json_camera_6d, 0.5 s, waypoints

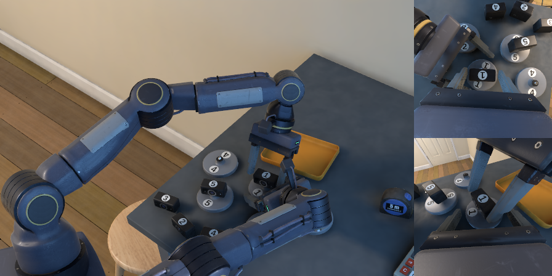R 148 122 1668, -35 -13 93, 87 -41 27, 104. L 141 89 1652, -20 92 34, -81 -35 47, 72. Camera 2162, -11 -70 -70
{"right": {"position": [0.148, 0.122, 1.668], "rotation": [-0.342, -0.904, -0.258, 0.871, -0.408, 0.274], "gripper": 0.104}, "left": {"position": [0.141, 0.089, 1.652], "rotation": [-0.547, 0.187, -0.816, -0.814, -0.348, 0.466], "gripper": 0.072}}

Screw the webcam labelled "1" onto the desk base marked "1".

{"right": {"position": [0.131, 0.091, 1.594], "rotation": [-0.343, -0.903, -0.258, 0.871, -0.409, 0.274], "gripper": 0.104}, "left": {"position": [0.100, 0.031, 1.618], "rotation": [-0.547, 0.187, -0.816, -0.813, -0.349, 0.466], "gripper": 0.072}}
